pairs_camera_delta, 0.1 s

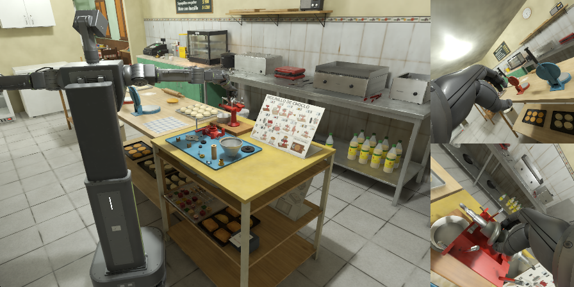R 112 -304 1971, 6 92 38, 75 -30 60, 27, tips 12 21 104, 19 58 105, 4 63 105, -8 36 47, -19 36 43. L -995 -380 1882, 28 42 86, -7 90 -42, 26, tips 12 -20 104, 20 -58 105, 5 -59 105, -9 -34 56, -18 -33 50. Base. Camera 765, -3 -91 -42

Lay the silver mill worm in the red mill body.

R: position x=-2 y=+1 z=+1 rotation rx=+0.8 ry=+0.7 rz=-0.4 grip=-15 thumb thumb_x=+3 thumb_y=+29 thumb_z=-11 index index_x=-3 index_y=-14 index_z=-5 middle middle_x=+1 middle_y=-18 middle_z=-7 ring ring_x=+0 ring_y=-1 ring_z=+0 little little_x=+0 little_y=+0 little_z=+0 | L: position x=-1 y=+0 z=+0 rotation rx=+0.0 ry=+0.1 rz=-0.1 thumb thumb_x=+0 thumb_y=+0 thumb_z=+0 index index_x=+1 index_y=-1 index_z=+0 middle middle_x=+0 middle_y=+0 middle_z=+0 ring ring_x=+0 ring_y=+0 ring_z=+0 little little_x=+1 little_y=+0 little_z=-1 | base forward=+0 left=+0 turn_left=+0.0
